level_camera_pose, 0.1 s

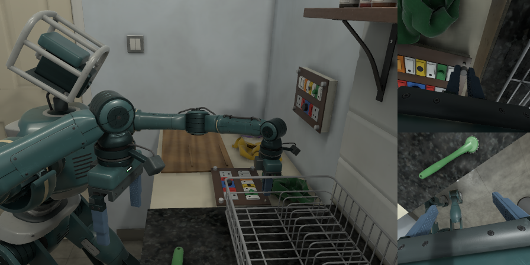R -139 368 505, 0 100 0, -29 0 -96, 110. L 228 538 899, -1 100 1, 4 1 -100, 15. Base. Camera 617, 1 36 93, 100 -2 0
R465592376500600500471500404110 L557635475499600501504501400015 B500500500

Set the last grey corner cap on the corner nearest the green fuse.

L557639475499600501504501400000
